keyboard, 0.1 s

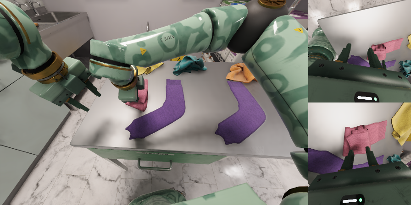R -71 288 291, 6 88 47, -4 -46 89, 34. L -206 251 219, 13 97 19, 44 -22 87, 49. Base. Head -12 50. Camera 1205, 0 77 64, 100 0 0

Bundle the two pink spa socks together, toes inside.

R> r1 w18 k3 z3
